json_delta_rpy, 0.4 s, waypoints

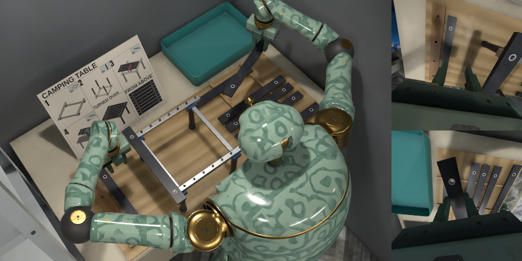R 529 -400 219, 0 0 -100, -94 -35 0, 33. L 465 283 192, 0 -1 -100, -1 -100 1, 41. Base. Camera -244 462 1557, 41 -29 -86, -62 -79 -3

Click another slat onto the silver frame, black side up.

{"right": {"position": {"x": -9.6, "y": 113.9, "z": 28.4}, "rotation": {"roll": -0.1, "pitch": 0.3, "yaw": 16.0}, "grip": 0.18}, "left": {"position": {"x": 18.0, "y": 31.4, "z": -102.8}, "rotation": {"roll": 0.3, "pitch": -0.4, "yaw": 0.3}}}
